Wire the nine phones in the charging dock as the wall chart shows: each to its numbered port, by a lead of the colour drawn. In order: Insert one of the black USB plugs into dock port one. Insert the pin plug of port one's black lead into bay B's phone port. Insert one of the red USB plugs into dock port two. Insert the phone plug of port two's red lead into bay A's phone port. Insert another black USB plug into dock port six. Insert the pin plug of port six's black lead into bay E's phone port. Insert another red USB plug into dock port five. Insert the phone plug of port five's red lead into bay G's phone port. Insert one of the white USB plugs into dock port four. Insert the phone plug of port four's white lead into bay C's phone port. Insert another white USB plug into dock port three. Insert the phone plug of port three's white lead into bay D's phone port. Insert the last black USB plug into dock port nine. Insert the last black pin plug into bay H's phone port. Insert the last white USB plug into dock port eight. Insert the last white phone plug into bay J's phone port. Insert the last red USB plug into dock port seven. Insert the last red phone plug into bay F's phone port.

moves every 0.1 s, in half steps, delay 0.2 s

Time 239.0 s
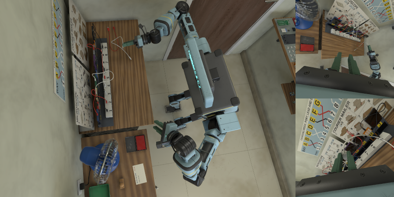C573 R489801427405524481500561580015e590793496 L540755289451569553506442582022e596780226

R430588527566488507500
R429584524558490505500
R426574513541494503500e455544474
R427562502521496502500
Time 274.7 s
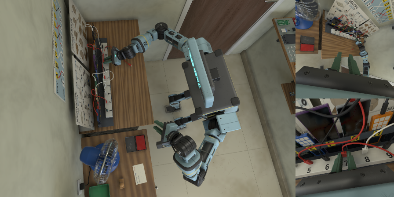C573 R458846418415552489487500599015e563822475 L540756288451569553506442581022e596780226

hold
R503512499
R503516499
R502520501502492496500
R502524501500486496500
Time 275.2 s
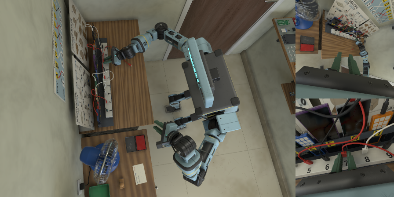C573 R458846418415552489487500599015e563822475 L540755288451569553506442581022e596780226

hold
R502526501
R502526501503514495500
R503526499503526495500
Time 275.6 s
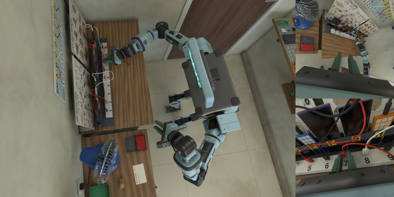C573 R458846418415551484482501598015e564821476 L540755288451569553506442581022e596780226

R503522499501520494500
hold
R502522501499496493500
R502522501501488494500
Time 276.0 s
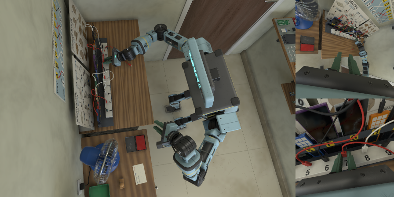C573 R458846418414551494494500600015e562824473 L540755288451569553506442581022e596780226

R502516501501490494500
R502510501
R502506501
R503500499
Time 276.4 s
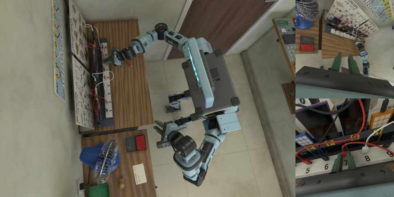C573 R458847418415552489488500599015e563823475 L540755288451569553506442581022e596780226

hold
hold
hold
R504500502500500500512
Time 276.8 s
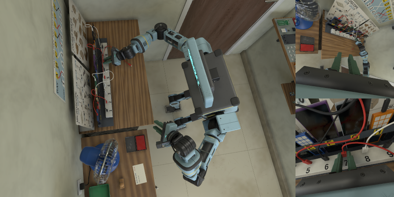C573 R458847418416553490488500599015e562823475 L540755289451569553506442582022e596780226

hold
hold
hold
hold
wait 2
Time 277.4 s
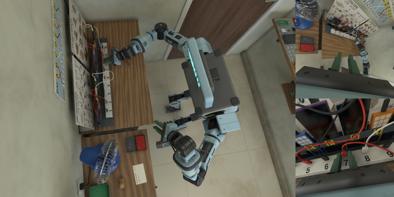C573 R459847418416553490488500599027e563822475 L540755289451569553506442582022e596780226

hold
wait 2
R511492501
R530480502
R553466507
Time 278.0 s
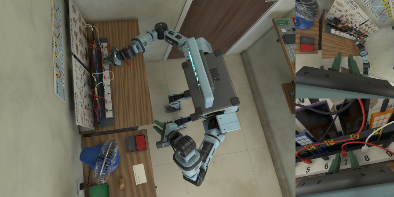C573 R460846418416553490488500599027e563822475 L540756289451569553506442582022e596780226

R570454512499500497500
R581452513495506488500
R586454513491516475500
R575466512484526460500
